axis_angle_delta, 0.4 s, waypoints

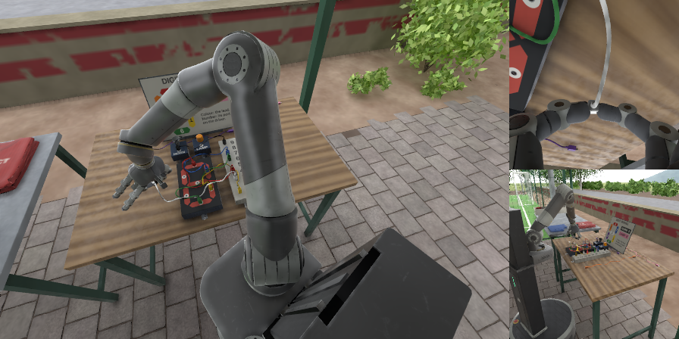R 593 134 886, 27 11 -96, -10 99 8, 7, tips 0 -17 157, 30 126 155, 0 13 159, -30 126 156. Base. Head -41 53. Camera -3 108 1559, 46 -39 -80, -65 -76 0

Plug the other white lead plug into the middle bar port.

position: -1.1 -2.4 1.6; rotation: -0.20 0.91 0.37 22.5; gripper: 0.0; thumb: 0.0 2.2 -1.5; index: 0.0 0.0 0.0; middle: 0.0 -3.4 -2.7; ring: 0.0 0.0 0.0
